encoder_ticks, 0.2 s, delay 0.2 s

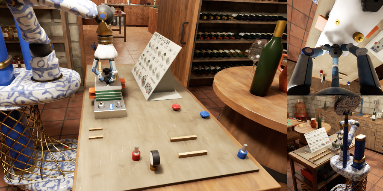R joints 100 41 79 102 -43 73 -10, 371 -310 155, 2 -1 -100, 100 0 2, 32, tips 0 -22 146, 20 13 146, -22 14 146. Torso joints 482. Base. Camera 329 -1116 479, 22 87 -45, 97 -22 4
3181,2517,2948,3211,1558,2875,1939,32,0,-22,146,20,13,146,-22,14,146,482,0,0,2048

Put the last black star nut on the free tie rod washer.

3113,2429,2816,3198,1662,2828,2436,17,0,-10,141,3,4,138,-5,5,139,482,0,0,2048
